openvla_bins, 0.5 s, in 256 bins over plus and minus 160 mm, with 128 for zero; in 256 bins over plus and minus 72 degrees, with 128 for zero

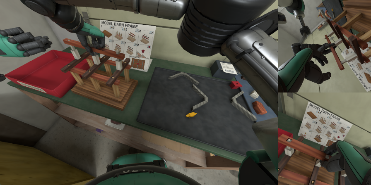R -200 -177 402, -19 53 82, 44 -70 56, 4, tips 14 40 124, 21 61 127, 4 59 125, -10 40 66, -21 39 60. L -361 -196 345, 42 -70 58, -90 -34 25, 27, tips 15 -26 125, 24 -68 126, 6 -68 125, -10 -40 67, -22 -39 59. Base. Camera 448, 1 -63 -78

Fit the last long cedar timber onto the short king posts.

128 128 128 128 128 128 7 126 112 133 128 128 128 128 128 128 128 128 128 128 128 128 87 122 116 128 128 128 72 128 128 128 128 128 128 128 128 128 128 128 128 128 128 128 128 128 128
